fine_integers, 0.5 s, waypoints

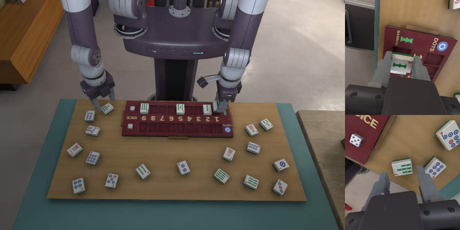R 322 -272 71, 0 0 -100, 71 -71 0, 53. L 326 151 80, 0 0 -100, 100 0 0, 39. Base. Camera 800 -38 710, -56 2 -83, -1 100 3
32217,-27236,7063,29005,12009,46,5291,32580,15082,8045,-22158,-22246,-47,3891,0,0,0

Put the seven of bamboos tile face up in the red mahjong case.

32251,-27222,4356,28999,11946,25,5291,32387,15061,5157,-22227,-22316,-123,2903,-10,8,0
